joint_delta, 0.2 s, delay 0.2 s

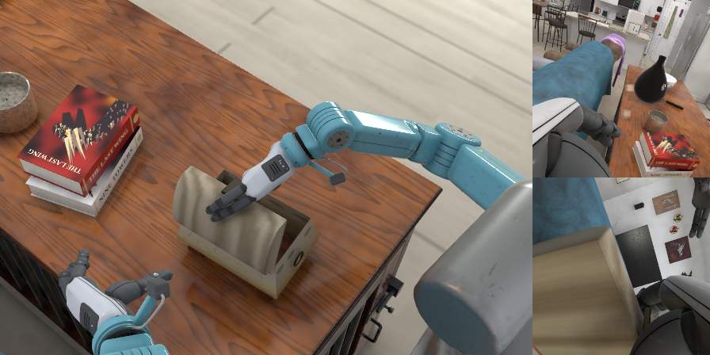R joints 65 33 -45 105 75 -56 -40, 555 -45 237, 50 28 -82, 2 94 33, 92, tips 15 -6 125, 21 101 125, 4 101 126. L joints 72 45 -9 117 68 -98 89, 512 238 448, 30 -77 -56, -91 -41 8, 96, tips 15 12 123, 21 -106 124, 4 -106 125. Torso joints 284. Camera 118 470 1263, 34 -47 -82, -79 -62 3

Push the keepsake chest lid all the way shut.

R427532574452665542389499t500500500i500499500m500499499
